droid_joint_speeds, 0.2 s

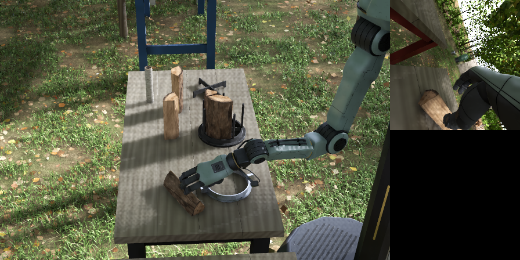R joints -62 9 97 -27 -51 -7, 449 513 97, 58 1 -81, 36 89 27, 67, tips 19 13 148, 27 100 150, 5 99 150, -17 100 145. Torso joints 601. Base. Camera -371 1708 1412, 46 -66 -59, -82 -57 0

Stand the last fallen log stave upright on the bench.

[0.07, 0.01, -0.34, -0.06, 0.32, 0.11, 0.42, 0.000, 0.000, 0.000, 0.000, 0.000, 0.000, 0.000, 0.000, 0.000, 0.000, 0.000, 0.000, 0.000, 0.000, 0.000, 0.00]
